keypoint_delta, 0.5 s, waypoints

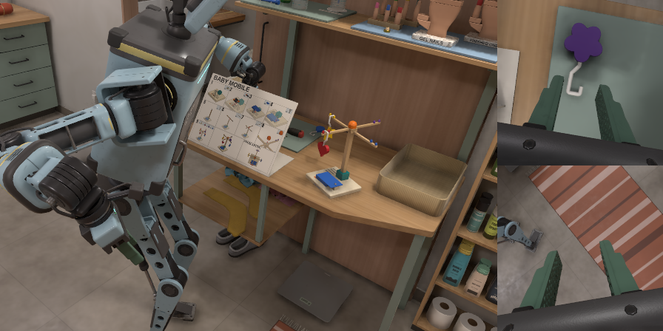R -180 614 639, 42 89 21, 45 -1 -89, 42. L 16 811 1821, -32 91 27, 65 0 76, 36. Base. Camera 900, 4 53 85, 100 -8 0

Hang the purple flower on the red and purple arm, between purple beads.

R500500500 L532575472441443550441444549 B500500500
